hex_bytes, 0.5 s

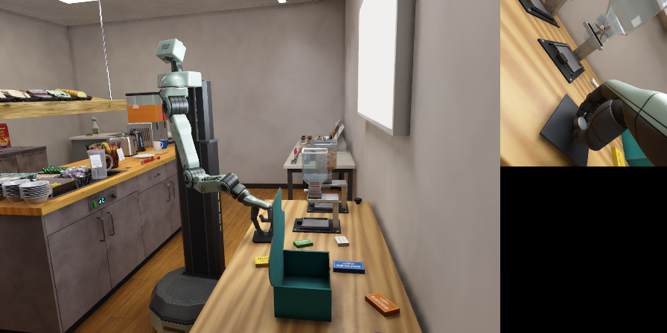R 46 568 1443, 13 94 -30, 99 -16 -6, 25, tips 19 30 149, 31 74 150, 8 75 149, -13 48 80. Base. Camera 607, -1 19 98, 100 4 0

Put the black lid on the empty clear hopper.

7C58446E1800800800EEC80A8827E87F77F77F08007CB7F67F68047BE800800800
